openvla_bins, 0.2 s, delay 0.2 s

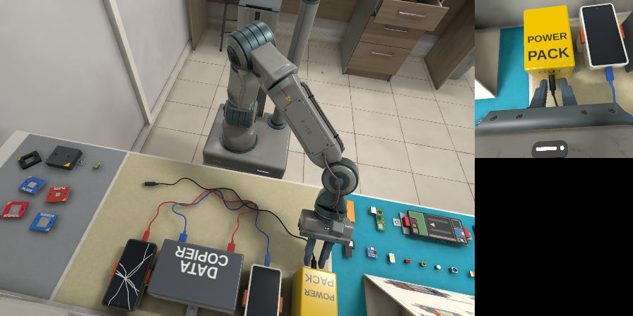R 186 248 620, -16 94 31, -98 -18 6, 24. Base. Camera 700, 6 -57 -82

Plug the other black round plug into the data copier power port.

97 108 132 126 144 150 55 128 128 128
